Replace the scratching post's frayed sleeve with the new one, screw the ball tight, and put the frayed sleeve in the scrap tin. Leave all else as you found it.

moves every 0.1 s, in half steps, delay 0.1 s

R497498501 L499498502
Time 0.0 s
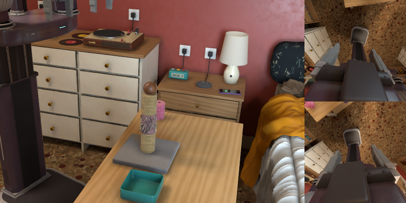C524 R414572594499600500446499416094e358480612 L447573650499600500446500416094e405479690

B502497501
B508491504
B515482508
R502502490 L500500489 B522474511
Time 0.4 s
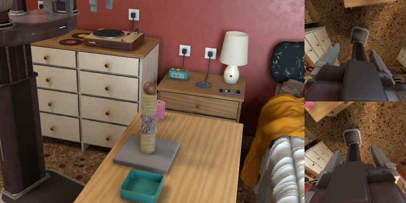C524 R415571592499600499447499415094e359480607 L447573648499600500447499415094e405479685

B529466514
B535460517
B539455519
B541453521
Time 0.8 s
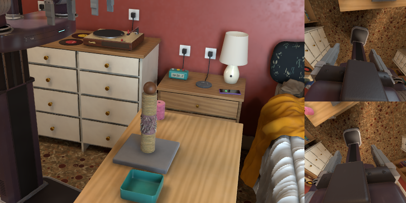C524 R423572570499600500451499413094e365480585 L451573628499600500451500413094e407479665

B542451522
B542451521
B541453520
B538457519
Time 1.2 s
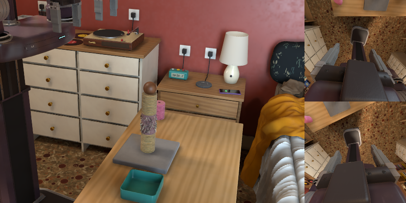C524 R433572547499600500457500410094e374480558 L458573606499600500457500410094e411479641

B534462517
B527468513
B520476510
B513484507
